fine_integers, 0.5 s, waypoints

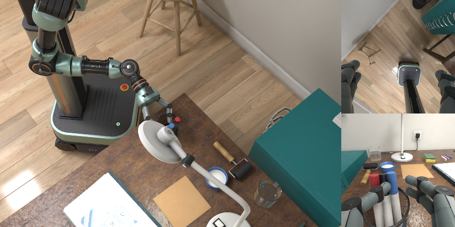R 421 -417 123, 61 -75 -26, -77 -64 4, 25, tips 0 -22 145, 12 20 146, -12 21 146. L 659 238 524, -1 0 -100, 0 -100 0, 126, tips 0 75 145, 12 -74 147, -12 -74 147. Camera 478 -1091 1404, -3 49 -87, 100 9 2
42063,-41690,12259,19471,-8755,14708,2505,0,-2169,14506,1151,2021,14591,-1152,2071,14646,65891,23758,52359,-31404,-3,89,12610,0,7515,14544,1152,-7409,14652,-1151,-7409,14653

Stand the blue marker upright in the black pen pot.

41016,-40995,14367,19473,-8758,14706,2794,0,-2244,14503,1151,2181,14588,-1152,2204,14644,65891,23744,52372,-31398,-2,115,12610,0,7516,14543,1151,-7410,14652,-1152,-7410,14652
